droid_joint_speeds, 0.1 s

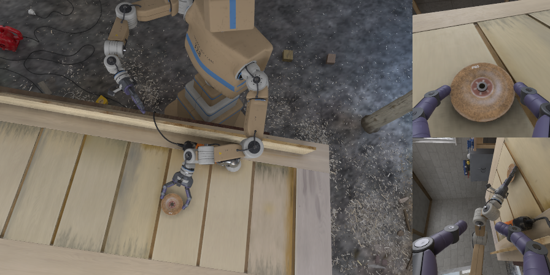R joints 96 17 -88 69 -13 36 -91, 520 87 1060, 3 99 -16, -8 -15 -98, 40, tips 0 -29 146, 0 28 147. L joints 69 50 -66 87 -47 -59 -148, 617 455 837, 72 39 -57, 48 -88 1, 93, tips 0 56 146, 0 -53 146. Torso joints 378. Camera 747 646 2216, -30 -24 -93, -79 60 10

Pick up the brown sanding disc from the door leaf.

[0.00, 0.00, 0.00, 0.00, 0.00, 0.00, 0.00, 0.68, 0.000, 0.000, 0.000, 0.000, 0.000, 0.000, 0.14, 0.03, 0.26, 0.11, -0.56, 0.06, 0.18, 0.38, 0.000, 0.000, 0.000, 0.000, 0.000, 0.000, 0.000]
